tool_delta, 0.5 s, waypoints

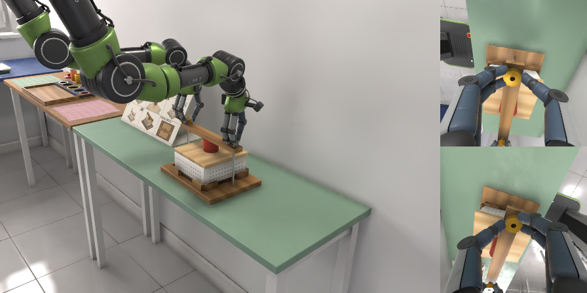R 49 447 1118, -2 100 -3, -48 -4 -88, 20, tips 0 -21 145, 12 14 144, -12 18 146. L -103 448 1312, -5 100 -1, 75 5 66, 20, tips 0 19 146, 12 -18 146, -12 -18 145. Base. Camera 631, 0 39 92, 100 -1 0

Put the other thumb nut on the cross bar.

R500500493500502473509t500494500i500505500m500505500 L501499493500496472509t500505500i500495500m500495500
